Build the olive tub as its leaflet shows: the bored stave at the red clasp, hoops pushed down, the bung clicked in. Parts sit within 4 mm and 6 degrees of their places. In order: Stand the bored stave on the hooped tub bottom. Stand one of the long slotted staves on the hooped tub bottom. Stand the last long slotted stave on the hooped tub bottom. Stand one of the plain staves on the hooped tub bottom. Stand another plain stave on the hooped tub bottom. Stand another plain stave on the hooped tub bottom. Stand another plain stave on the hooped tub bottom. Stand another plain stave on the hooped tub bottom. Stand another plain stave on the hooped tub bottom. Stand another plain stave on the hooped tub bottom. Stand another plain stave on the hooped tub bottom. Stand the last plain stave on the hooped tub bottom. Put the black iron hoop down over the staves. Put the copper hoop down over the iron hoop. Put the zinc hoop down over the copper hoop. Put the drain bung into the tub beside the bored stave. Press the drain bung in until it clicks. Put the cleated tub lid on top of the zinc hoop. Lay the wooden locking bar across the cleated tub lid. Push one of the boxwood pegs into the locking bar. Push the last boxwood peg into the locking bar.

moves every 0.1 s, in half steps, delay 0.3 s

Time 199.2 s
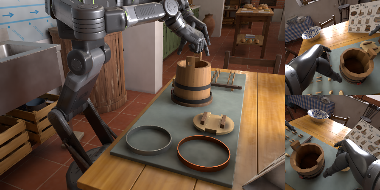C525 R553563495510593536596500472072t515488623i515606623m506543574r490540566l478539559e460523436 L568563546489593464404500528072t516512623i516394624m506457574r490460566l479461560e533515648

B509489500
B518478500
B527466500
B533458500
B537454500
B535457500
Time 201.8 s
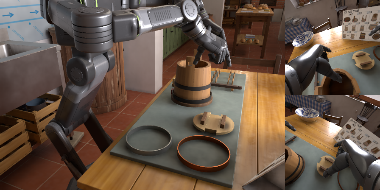C525 R562563458510593536596500472072t515488623i515606623m506543574r490540566l478539559e470523400 L577563509489593464404499528072t516512623i516394624m506457574r490460566l479461560e542515612

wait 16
R491506484500502500500 L496504480500502500500
R483514466500504500500 L493512458500504500500
R474526441502506499500 L490524428500506500500
R471534427502508499500 L489532410500508500500
R466542418502510499500 L485540399500508500500e532522409
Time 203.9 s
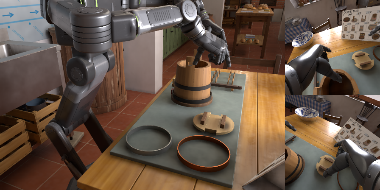C525 R562564456511593535596500471072t515488623i515606623m506543574r490540566l478539559e469523400 L577564507488592464404499529072t516512623i516394624m506457574r490460566l479461560e543516611

R466544418500510500500 L482540398501510497500e526522403
R465544416500510500500 L479542400499510498500e519528402
R465544416500510500500 L477544401499510498500e512530406
R463548417500510500500 L475546402499508498500e506532403
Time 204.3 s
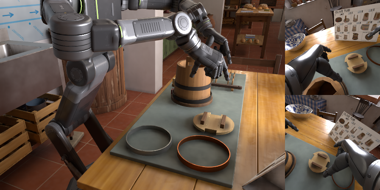C525 R556572441513592536594500465072t515488623i515606623m506543574r490540566l478539559e458526394 L575572488486593465406499535072t516512623i516394624m506457574r490460566l479461560e549520595

R463548417500510500500 L472544401499510498500e498532402
R465550416500510500500 L472546404499510498500e492532404
R466550418500510500500 L472550404499510498500e485532403
R467554424500510500500 L474552407500508500500e478534402
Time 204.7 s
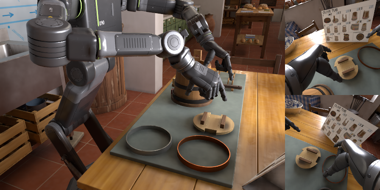C525 R549582423516592535591500459072t515488623i515606623m506543574r490540566l478539559e446528391 L571581467484593466409500541072t516512623i516394624m506457574r490460566l479461560e552525575

R468556426498510501500 L472554408498508501500e471534406
R469562432498508501500 L473560414497508499500e463538409
R473568439499508498500 L476566420499508498500e455540411
R477574451499508498500 L480578436499506498500e451544420
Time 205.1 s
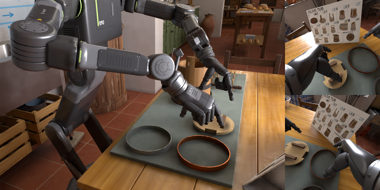C525 R543593406518592534588501452072t515488623i515606623m506543574r490540566l478539559e437529389 L565592447482593468412499548072t516512623i516394624m506457574r490460566l479461560e550532555

R483576466 L485584453499504498500e446554436
R491564484 L492574477e453556460
R496548497 L498554497
R500526504 L501530506
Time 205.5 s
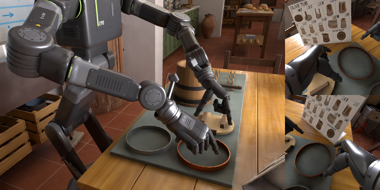C525 R538609394520592533585500448072t515488623i515606623m506543574r490540566l478539559e434533390 L560607431480593468415499553072t516512623i516394624m506457574r490460566l479461560e541540537

hold
R499496503 L499498503
hold
hold
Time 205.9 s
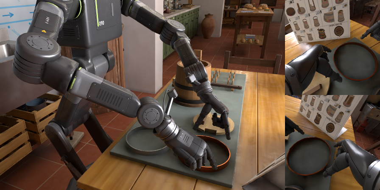C525 R537618392520592532585500448072t515488623i515606623m506543574r490540566l478539559e436537391 L560617429480593468415500553072t516512623i516394624m506457574r490460566l479461560e535548532

hold
R500496504 L500498504
R501496506
L500496504
hold
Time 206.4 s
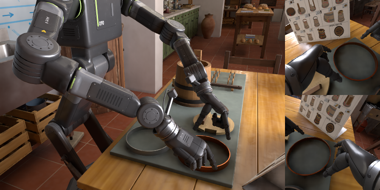C525 R537617392520592532585500447072t515488623i515606623m506543574r490540566l478539559e436537391 L560617429480593468415500553072t516512623i516394624m506457574r490460566l479461560e534548532

hold
L499498503
hold
hold
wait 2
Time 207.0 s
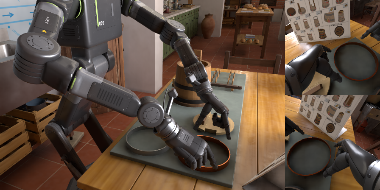C525 R537617393520593532585500447072t515488623i515606623m506543574r490540566l478539559e437537391 L560617429480593468415500553072t516512623i516394624m506457574r490460566l479461560e535548532

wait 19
R500512504t500505501i500493502 L499512503t499495501i499506501
R500528504498502501500 L498528501
R501532506t500505501 L495532498i500505501
R502522508 L494522497t500498501
R505510513499500498500 L492510493
R506502515 L490502490
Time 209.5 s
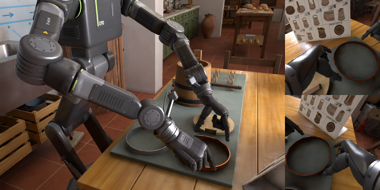C525 R537619393520593532585500447068t515490624i515603625m506543574r490540566l478539559e438539392 L560619429480593468415500553068t515510624i515398625m506457574r490460566l479461560e533550531

R504496511
L495498498
Rt502501500
Rt502502500 Lt502499500i500501501
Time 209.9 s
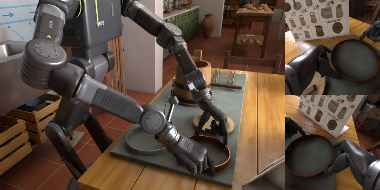C525 R538624394520593531585500447063t515493624i515599625m506543574r490540566l478539559e439542393 L559624427480593468415500553064t514507625i515401625m506457574r490460566l479461560e530551528

Rt502503501i500498501 Li500504501
Rt502508502i500493502m500500499r500500499l501500499 Lt501495502i500509502m500500499r500500499l500500499
Rt502512502i501488502m500500497r500500497l501500497 Lt501490502i501514502m500500497r500500497l500500497
R500498504t502514502i501487502 Lt501487503i501513502l501500497
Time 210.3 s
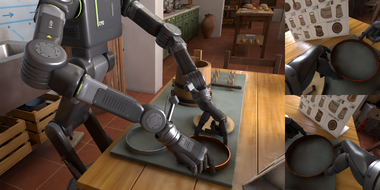C525 R539624395520593531585500447063t513493624i515599625m506543574r490540566l478539559e439542393 L559624427480593468415500553064t514507624i515399625m506457574r490460566l479461560e529551527

Rm500500497r500500497 Lm500500497r500500497
Rt504511502m500500497r500500497l501501497 Lt503490502m500500497r500500497l501499497
R502494508m500500497 L496494500m500500497
R502478508m500500497r500500497 L496478500m500500497r500500497
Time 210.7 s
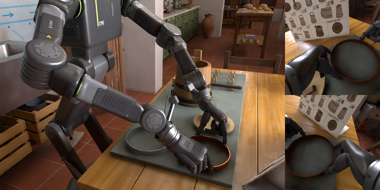C525 R538624394520593531585500447057t512497625i514595626m506543571r490540563l479539557e439542393 L559624427481593468415500553059t512504625i514404626m506457571r490460564l479461557e530551527

R504456507m500500497r500501497l500500498 L496454497t504491502i502510501m500500497r500500497l500500498
R504426507 L495424498
R501402511i501491501m500500497r500501497l500500498 L494402501m500500497r500499497l500500498e538452518
R502388512 L493390504498502501500e540444519
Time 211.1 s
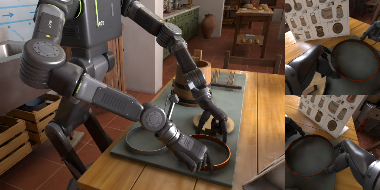C525 R538622394520593531585500447055t512499625i514594626m506543568r490540560l479540554e438541393 L559622427481593469415500552057t512503625i513405626m506457568r490460561l479460554e530551528

R503384517 L495384507e537444521
R505386525t506509501m500501498r500501499l500501499 L496386514m500499498r499499499l500499499e535446526
R505386534 L497386523e534444529
R506392547 L497392536
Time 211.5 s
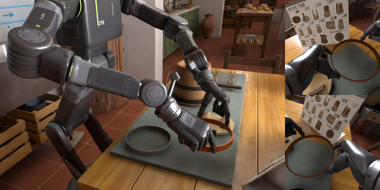C525 R539603395520593531584499446055t511499625i514593626m506543565r490541557l479540552e434533390 L559603428481593468415500552056t512502625i513407626m506456564r490459558l479460552e538542533

R507396558m500501499r499502499l500501500 L499396548r500499499l500499499
R510406572 L501406564
R511416585 L502416574e529456569
R512430596 L505428587e526460579
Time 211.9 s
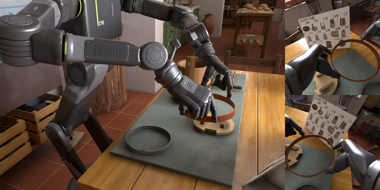C525 R539583400520593531584499446055t511499625i513593626m506544563r490542556l478541551e431526388 L560584433481593468415500552057t512502625i513407626m506455563r490459557l478459552e546532541

R512440603e546486504 L506440593e520470590
R513452610 L504452598e513476593
R514458611 L506458602
R514468616 L506466606
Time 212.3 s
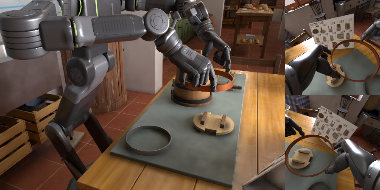C525 R541566417520593531584499446055t511499625i513593626m506545562r490543556l478542551e435522388 L562566450481593468415500552056t512502625i513407626m506455563r490458556l478458551e552523556

R513472618 L507474608t506492501r500499500
R513478618 L506480609
R513484618 L506484609e477488607
R513490618 L506490609e469486609
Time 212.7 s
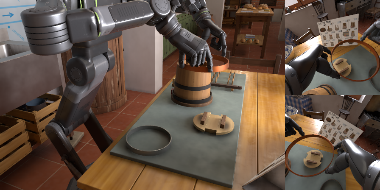C525 R543559439520593531584500446055t511499625i513593626m506545562r490543556l478542551e447521390 L564558471481593468415500552056t511502625i513407626m506455563r490458556l478458551e553519577

R513492618 L506494609
R512496617 L505498607
R512502617 L506500606
R512506617 L506506606
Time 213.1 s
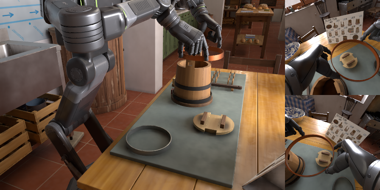C525 R546556459520593531584500446055t511499625i513593626m506545562r490543556l478542551e464522396 L566556491481593468415500552056t512502625i513406626m506455563r490457556l478458551e548517599

R512510612 L505510605
R511516611 L504516601
R509520603 L503520592500502500500
R506522581 L500522571
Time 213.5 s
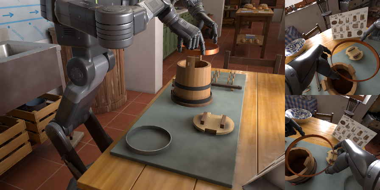C525 R548557482520593531585500447055t511499625i513593626m506545562r490543556l478542551e482523410 L569557514481593468415500552057t512502625i513406626m506455563r490457556l478458551e537517619

R504520557 L499520548
R503510530 L496510521
L494502501
hold
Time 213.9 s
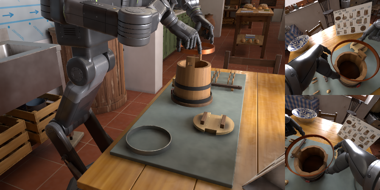C525 R550562503520593531585500447055t511499625i513594626m506545562r490543556l478542551e494526425 L571562536481593468415500553057t512502625i513406626m506455563r490457556l478458551e524516633

hold
R499508503 L492510493
R500522500500500500500 L492524490498502501500
R500540500 L492542490
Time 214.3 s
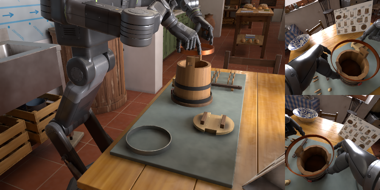C525 R550563505520593531585500447055t511499625i513594626m506545562r490543556l478542551e496526428 L571563538481593468415500553057t512502625i513406626m506455563r490457556l478458551e522516635

R500552500 L492552490
R498556501 L492554493
R499550503 L492550493
R499538503 L493540495e506504494
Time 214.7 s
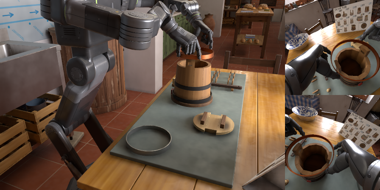C525 R550569505519593530585500447055t511499625i513594626m506545562r490543556l478542551e495529428 L571570537480593468415500553057t512502625i513406626m506455563r490457556l478458551e523517635

R499534503 L492536493
R499546503 L492544493
R499560503 L492560493
R499560503 L492560493
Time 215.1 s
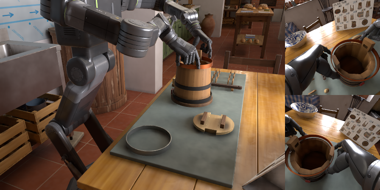C525 R550579505519593530585500447055t511499625i513593626m506545562r490543556l478542551e494534428 L571580537480593468415500553056t512502625i513406626m506455563r490457556l478458551e523519634

R501548502 L493550492
R501534502 L494534494
R500524504 L493524495
R500512504 L492512493t505490502i502510501
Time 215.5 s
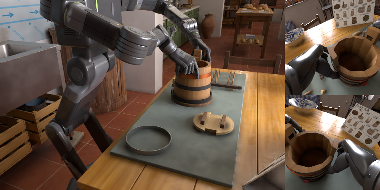C525 R550590504519593530585500447055t511499625i513593626m506545562r490543556l478542551e492540429 L571590537480593468415500553056t512502625i513406626m506455563r490457556l478458551e525522632

hold
hold
Rt505507501i501494501 Lt504492501i502507501
Rt502502500i501498500 Lt501497500i500502500
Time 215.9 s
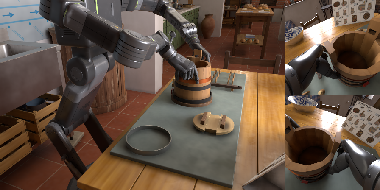C525 R550596504519593530585500447055t511499625i513593626m506545562r490543556l478542551e491542429 L571596537480593468415500553056t513502625i513407626m506455563r490457556l478458551e526524631

Rt500499500i500501500 Lt500501500i500499500
Lt500502500i500499500
Rt501498501i501502501 L495498496t501502500i501498500
Rt502498500i501501500 Lt502502500i501498501
Rt503494499i502505499m500499502r500499501l500499501 Lt502504499i501493499m500500502r500501501l500501501
Rt505492498i503508498m500499506l500500503 Lt504506499i503491498m500501506r500501504
